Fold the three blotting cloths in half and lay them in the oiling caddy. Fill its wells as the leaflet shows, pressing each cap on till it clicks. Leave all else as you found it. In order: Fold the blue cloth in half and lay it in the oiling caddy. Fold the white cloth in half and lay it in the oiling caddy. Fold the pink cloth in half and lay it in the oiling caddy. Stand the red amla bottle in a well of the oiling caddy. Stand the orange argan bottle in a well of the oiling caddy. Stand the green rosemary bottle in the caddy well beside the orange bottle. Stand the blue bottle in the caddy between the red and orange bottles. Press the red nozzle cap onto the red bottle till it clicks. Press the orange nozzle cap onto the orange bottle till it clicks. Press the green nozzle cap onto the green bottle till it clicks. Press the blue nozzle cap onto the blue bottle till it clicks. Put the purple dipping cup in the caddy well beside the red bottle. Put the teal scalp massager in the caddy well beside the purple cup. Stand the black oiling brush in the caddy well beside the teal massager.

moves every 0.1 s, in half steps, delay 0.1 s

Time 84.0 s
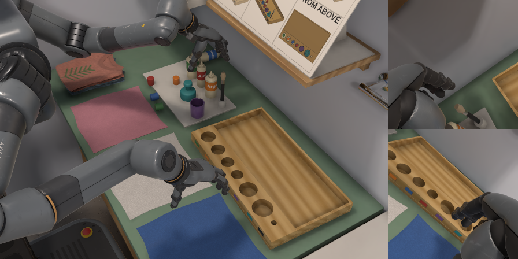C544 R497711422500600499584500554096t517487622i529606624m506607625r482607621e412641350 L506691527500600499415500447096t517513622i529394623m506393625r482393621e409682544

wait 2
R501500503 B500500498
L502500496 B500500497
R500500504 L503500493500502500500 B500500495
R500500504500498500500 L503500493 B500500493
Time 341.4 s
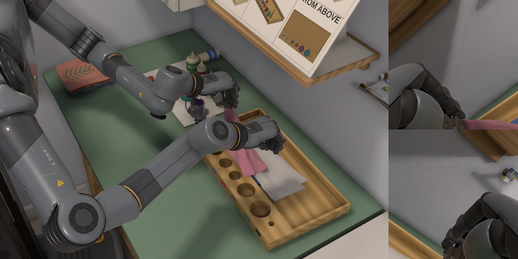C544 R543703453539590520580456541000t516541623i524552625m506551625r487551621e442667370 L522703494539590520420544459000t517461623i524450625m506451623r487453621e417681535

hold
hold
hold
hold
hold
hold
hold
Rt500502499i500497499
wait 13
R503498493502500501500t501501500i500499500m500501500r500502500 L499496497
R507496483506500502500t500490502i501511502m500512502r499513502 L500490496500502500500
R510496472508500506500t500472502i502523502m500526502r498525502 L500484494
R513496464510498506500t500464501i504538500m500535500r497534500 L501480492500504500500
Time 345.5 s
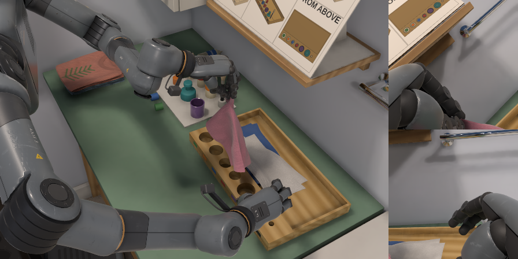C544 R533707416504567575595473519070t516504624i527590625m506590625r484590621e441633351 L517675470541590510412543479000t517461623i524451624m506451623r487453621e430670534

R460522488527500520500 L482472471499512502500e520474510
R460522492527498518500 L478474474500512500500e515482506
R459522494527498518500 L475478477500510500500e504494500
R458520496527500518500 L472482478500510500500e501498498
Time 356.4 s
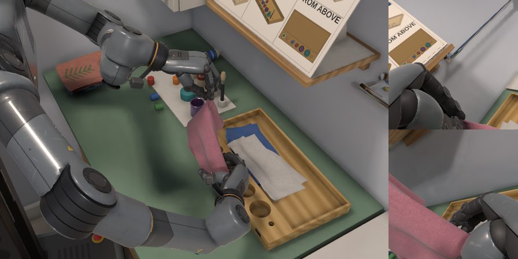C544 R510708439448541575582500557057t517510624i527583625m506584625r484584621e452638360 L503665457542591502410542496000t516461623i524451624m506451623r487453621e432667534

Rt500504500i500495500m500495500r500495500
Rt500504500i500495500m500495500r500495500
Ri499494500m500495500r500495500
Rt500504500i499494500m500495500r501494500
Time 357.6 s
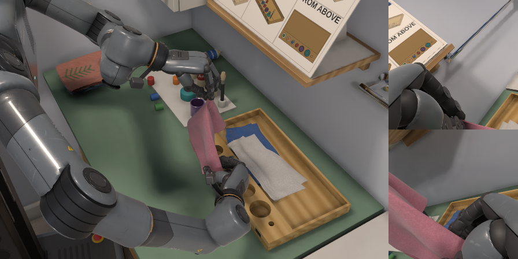C544 R510708439448541575582500557020t517526624i525561625m506564625r486562621e452638360 L503665457542591502410542496000t516461623i524451624m506451623r487453621e432667534

Rt500505500i499493500m500495500
Rt500506500i499493500m500494500r500495500
Rt500506500i499493499m500494500r501494500
Rt500506500i499493498m500494500
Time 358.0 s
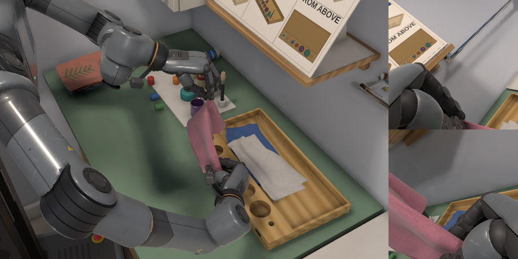C544 R510708439448541575582500557007t517532624i524554626m506557625r487556621e452638360 L503665457542591502410542496000t516461623i524451624m506451623r487453621e432667534

Rt500506500m500494500r500495500
Rt500506500m500494500r500495500
Rt500507499m500494499
Rt500508498m500497499
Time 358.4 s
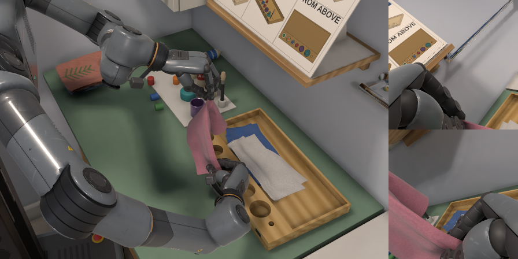C544 R510708439448541575582500557000t517535625i524551625m506551626r487550621e452638360 L503665457542591502410542496000t516461623i524451624m506451623r487453621e432667534

Rt502523491i499487495m500493496
Rt504535484i498480491m500490494
Rt506540479i498476488m500488493
hold
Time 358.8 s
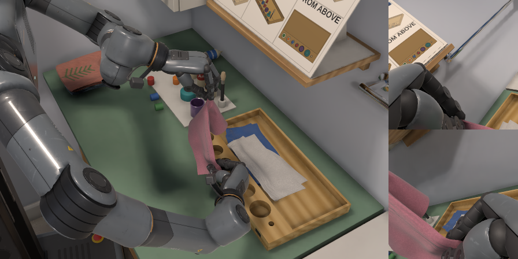C544 R510708439448541575582500557000t516537624i524551625m506550625r487548621e452638360 L503665457542591502410542496000t516461623i524451624m506451623r487453621e432667534

hold
hold
hold
hold
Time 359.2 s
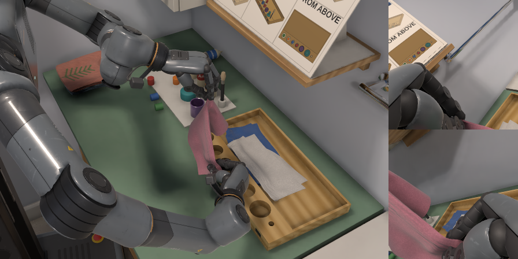C544 R510708439448541575582500557000t516538624i524551625m506550625r487548621e452638360 L503665457542591502410542496000t516461623i524451624m506451623r487453621e432667534

hold
hold
hold
hold
hold
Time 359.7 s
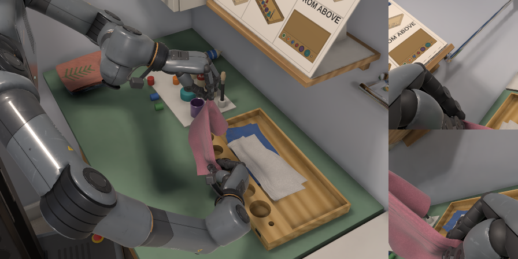C544 R510708439448541575582500557000t516538624i524551625m506550625r487548621e452638360 L503665457542591502410542496000t516461623i524451624m506451623r487453621e432667534

hold
hold
hold
hold
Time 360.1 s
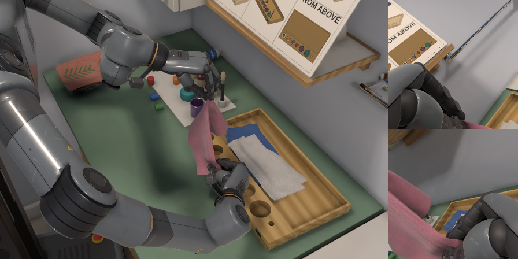C544 R510708439448541575582500557000t516538624i524551625m506550625r487548621e452638360 L503665457542591502410542496000t516461623i524451624m506451623r487453621e432667534

hold
hold
hold
hold
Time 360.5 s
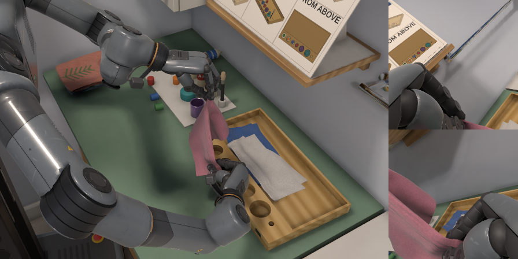C544 R510708439448541575582500557000t516538624i524551625m506550625r487548621e452638360 L503665457542591502410542496000t516461623i524451624m506451623r487453621e432667534

hold
hold
hold
hold
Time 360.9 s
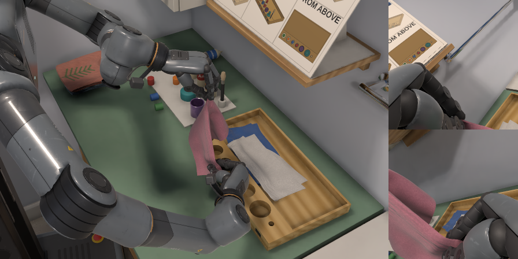C544 R510708439448541575582500557000t516538624i524551625m506550625r487548621e452638360 L503665457542591502410542496000t516461623i524451624m506451623r487453621e432667534

hold
hold
hold
hold
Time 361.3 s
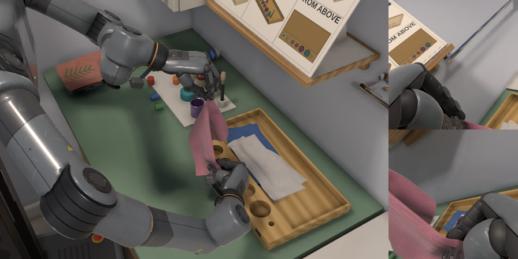C544 R510708439448541575582500557000t516538624i524551625m506550625r487548621e452638360 L503665457542591502410542496000t516461623i524451624m506451623r487453621e432667534

hold
hold
hold
hold
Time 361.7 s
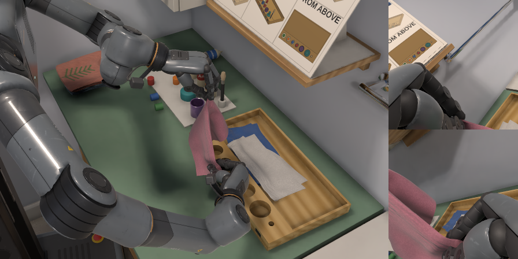C544 R510708439448541575582500557000t516538624i524551625m506550625r487548621e452638360 L503665457542591502410542496000t516461623i524451624m506451623r487453621e432667534

hold
hold
hold
hold
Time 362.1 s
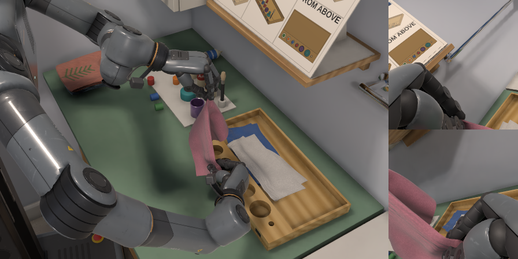C544 R510708439448541575582500557000t516538624i524551625m506550625r487548621e452638360 L503665457542591502410542496000t516461623i524451624m506451623r487453621e432667534

hold
hold
hold
hold
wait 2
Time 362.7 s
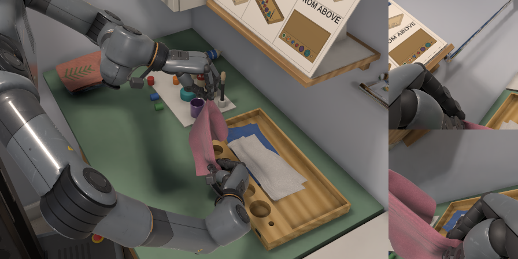C544 R510708439448541575582500557000t516538624i524551625m506550625r487548621e452638360 L503665457542591502410542496000t516461623i524451624m506451623r487453621e432667534

hold
hold
hold
hold
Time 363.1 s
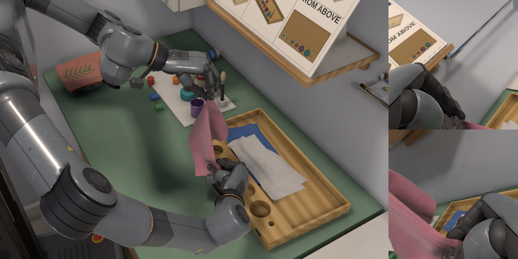C544 R510708439448541575582500557000t516538624i524551625m506550625r487548621e452638360 L503665457542591502410542496000t516461623i524451624m506451623r487453621e432667534

hold
R501498498499502497500 L497500503
R501496498496502494500 L495502507499498502500
R502496496492502492500 L493506512499496502500
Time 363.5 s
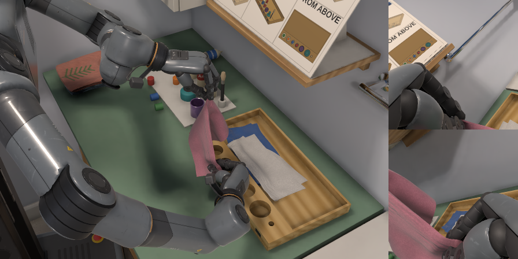C544 R510708439449541575583500556000t516538624i524551625m506550625r487548621e452638359 L503665457542591502410542496000t516461623i524451624m506451623r487453621e432667534

R502494496489504489500 L490508513499494502500
R500492494486504486500 L489510517499492502500
R500490494483506484500 L488510519499492502500
R500490494483506482500 L486514518499492502500
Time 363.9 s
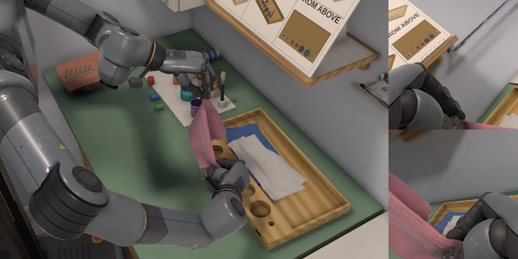C544 R511707438456553572584497554000t516538624i524551625m506550625r487548621e450634357 L501667460541591503409541491000t516461623i524451624m506451623r487453621e430669535

R500490494483506482500 L486516518501490503500
R500490494483506484500 L488516519501490503500
R502488496483506482500 L489516517499492502500e492506510
R501490498483506482500 L489520517499492502500e491506511
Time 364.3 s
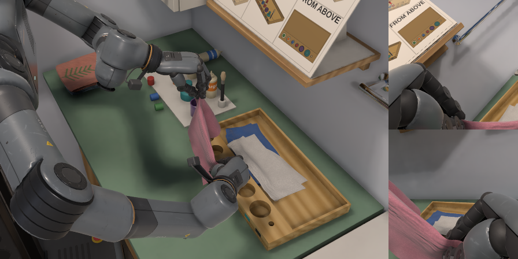C544 R511705436467568566586493550000t516538624i524551625m506550625r487548621e446628353 L498670464539592506409539485000t516461623i524451624m506451623r487453621e428671536

R501488498483506484500 L488520519499490502500
R499488497483506484500 L489520517498490504500
R499490497483506482500 L489520515500492504500
R499490497485506483500 L489522515501492503500
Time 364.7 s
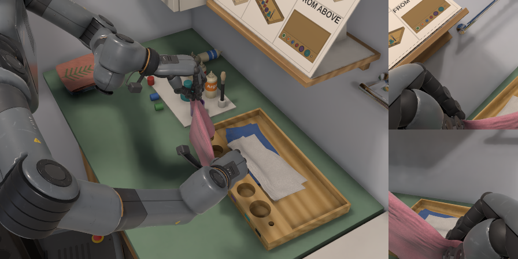C544 R512703435480579557587488547000t516538624i524551625m506550625r487548621e442623350 L496675468536593508410537478000t516461623i524451624m506451623r487453621e425673538

R498490499483506482500 L489524515499492502500
R497490501483504482500 L490524513499492502500
R498490504483506484500 L492524514499490502500
R499492502483506484500 L492526514499490502500
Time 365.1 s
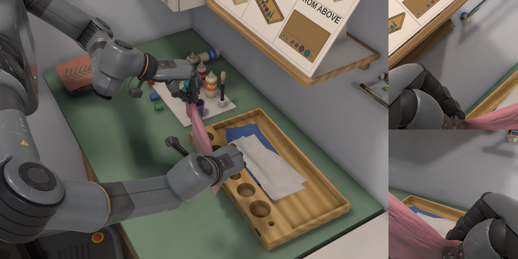C544 R512701435493588547587483546000t516538624i524551625m506550625r487548621e438622348 L494680471534593510411536473000t517461623i524451624m506451623r487453621e422675539

R497492501485506483500 L491528511501492503500
R497492503485506483500 L491526511501492503500
R496492505483506484500 L492526510499492502500e492506503
R498492506483506484500 L492528510499492502500e492504503
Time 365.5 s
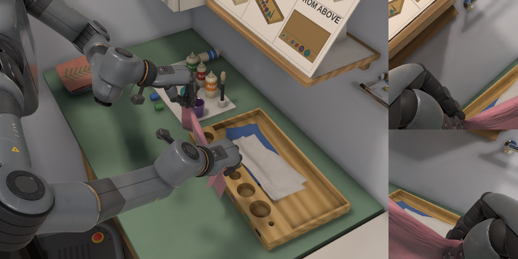C544 R512700435506593536587477544000t516538624i524551625m506550625r487548621e434624346 L492686474532594512412534467000t516461623i524451624m506451623r487453621e419677539

R498492506485506485500 L494528510498492504500
R495492507485504485500 L494528508498490504500
R495492507485504483500 L493528506499490502500
R496496505486504486500 L493524506
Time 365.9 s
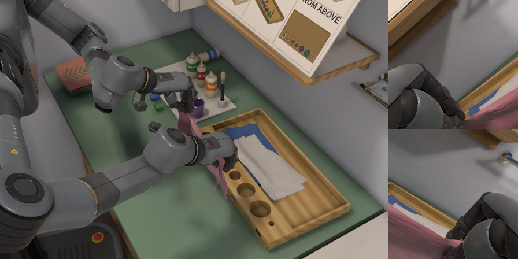C544 R512698436519595523586472544000t516538624i524551625m506550625r487548621e433625346 L490693476529595513414532460000t517461623i524451624m506451623r487453621e417679539

R496496505489504489500 L496520505501494503500
R498496506490504492500 L498516506
R498498504493502495500 L498510504500496500500
R499498502497500497500 L498506504500498500500
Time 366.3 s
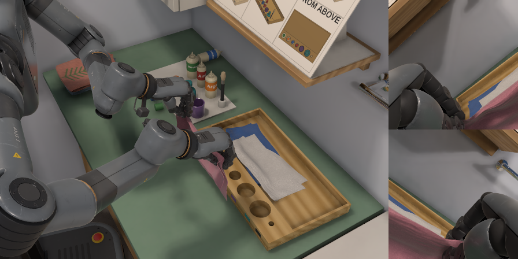C544 R511697437527595515585469543000t516538624i524551625m506550625r487548621e434628347 L490697477528595514415531457000t517461623i524451624m506451623r487453621e416680538

R500500500
hold
L500500500
hold
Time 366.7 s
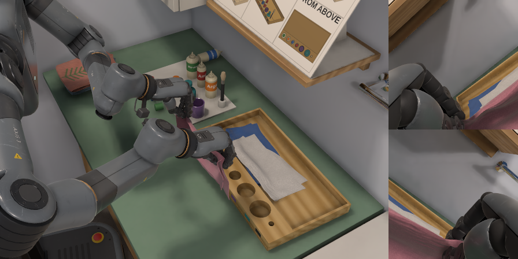C544 R511697437528595514584469543000t516538624i524551625m506550625r487548621e434629347 L489697477528595514415531457000t517461623i524451624m506451623r487453621e415681538

hold
hold
hold
hold
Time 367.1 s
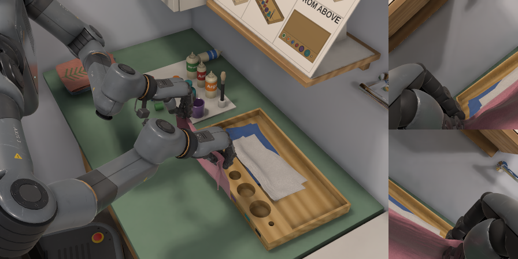C544 R511697437528595514584469543000t516538624i524551625m506550625r487548621e434629347 L490697477528595514415531457000t517461623i524451624m506451623r487453621e415681538

hold
hold
hold
hold
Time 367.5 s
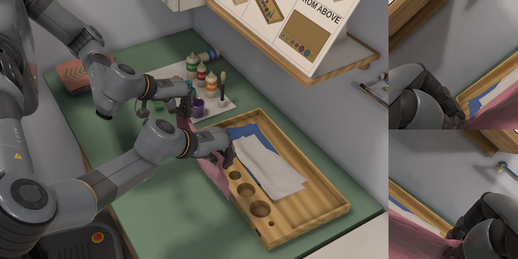C544 R511697437528595514584469543000t516538624i524551625m506550625r487548621e434629347 L490697477528595514415531457000t517461623i524451624m506451623r487453621e415681538

hold
hold
hold
hold
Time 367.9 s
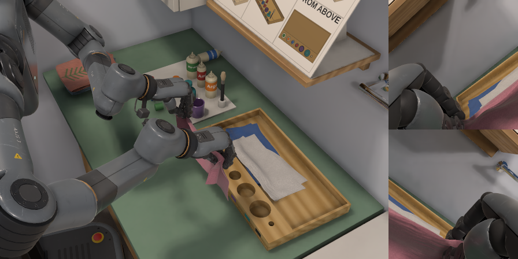C544 R511697437528595514584469543000t516538624i524551625m506550625r487548621e434629347 L490697477528595514415531457000t517461623i524451624m506451623r487453621e415681538

hold
hold
hold
hold
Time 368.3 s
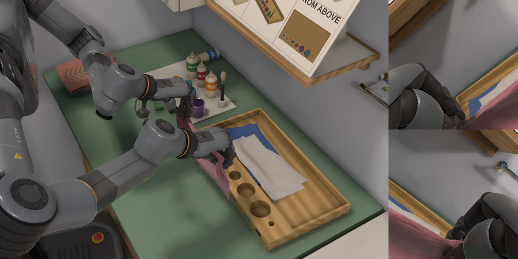C544 R511697437528595514584469543000t516538624i524551625m506550625r487548621e434629347 L490697477528595514415531457000t517461623i524451624m506451623r487453621e415681538

hold
hold
hold
hold
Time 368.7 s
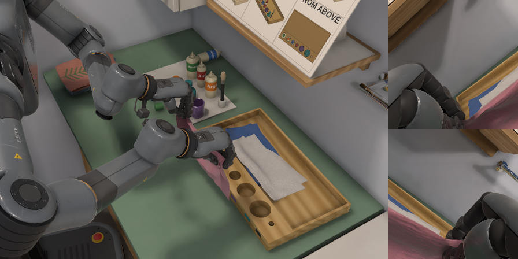C544 R511697437528595514584469543000t516538624i524551625m506550625r487548621e434629347 L490697477528595514415531457000t517461623i524451624m506451623r487453621e415681538

hold
hold
hold
hold
